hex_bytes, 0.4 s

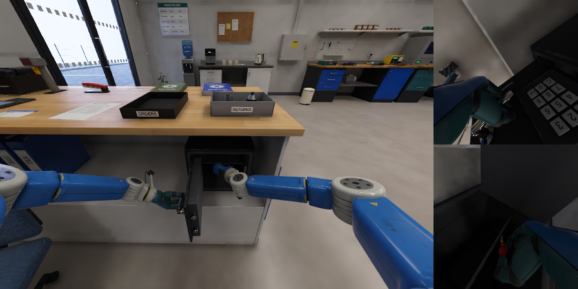R 41 497 589, 26 29 92, -96 0 28, 11, tips 17 28 107, 18 64 109, 6 43 68. L -136 547 417, 99 0 15, -1 -100 6, 8, tips 15 -36 125, 21 -60 126, 4 -58 125. Base. Head 0 32. Camera 1110, 0 53 84, 100 0 0

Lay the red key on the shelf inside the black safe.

7608C5A857F68007FAFFF8008008008037F27FB80080D7DF800800800800800800FFF800800800800800800800800800800800800800800
